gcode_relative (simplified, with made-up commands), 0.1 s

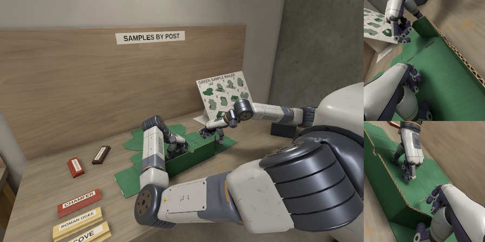R 562 -20 40, 14 9 -99, 81 57 17, 29, tips 16 16 107, 16 77 108, 6 44 74, -10 41 66, -21 39 59. L 596 143 -3, 2 1 -100, -15 99 1, 24, tips 12 -20 106, 17 -75 105, 6 -44 73, -10 -41 65, -21 -39 58. Base. Camera -16 465 508, 78 -45 -43, -52 -86 -5

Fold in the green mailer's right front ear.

T1 G91 G1 X2.6 Y12.3 Z1.6 A0.0 B0.2 C4.0 S28.2
T2 G91 G1 X0.0 Y0.0 Z0.0 A0.0 B0.0 C0.0 S27.3
